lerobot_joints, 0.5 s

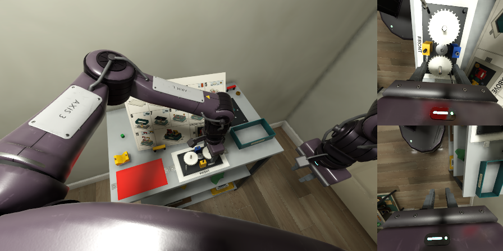R joints 119 77 -124 132 -81 0 25, 339 -305 191, 0 0 -100, 89 46 0, 26. L joints 86 3 -115 82 -64 -1 108, 434 -31 53, 0 0 -100, 89 46 0, 67. Torso joints 840. Base. Head 9 56. Camera 126 9 689, 56 9 -83, 16 -99 0
{"right_j1.pos": 118.7, "right_j2.pos": 77.5, "right_j3.pos": -124.5, "right_j4.pos": 131.9, "right_j5.pos": -81.1, "right_j6.pos": -0.1, "right_j7.pos": 25.2, "right_grip.pos": 24, "left_j1.pos": 86.2, "left_j2.pos": 2.7, "left_j3.pos": -115.2, "left_j4.pos": 82.5, "left_j5.pos": -64.2, "left_j6.pos": -1.0, "left_j7.pos": 108.0, "left_grip.pos": 60, "t1.pos": 839.8, "forward.pos": 0.0, "left.pos": 0.0, "turn_left.pos": 0.0, "pan.pos": 9.2, "tilt.pos": 55.5}

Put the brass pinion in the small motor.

{"right_j1.pos": 119.4, "right_j2.pos": 77.5, "right_j3.pos": -124.9, "right_j4.pos": 132.1, "right_j5.pos": -81.2, "right_j6.pos": 0.0, "right_j7.pos": 25.4, "right_grip.pos": 24, "left_j1.pos": 90.4, "left_j2.pos": 5.1, "left_j3.pos": -112.3, "left_j4.pos": 87.3, "left_j5.pos": -67.5, "left_j6.pos": 0.8, "left_j7.pos": 110.4, "left_grip.pos": 31, "t1.pos": 838.9, "forward.pos": 0.1, "left.pos": 0.1, "turn_left.pos": 0.0, "pan.pos": 9.0, "tilt.pos": 55.5}
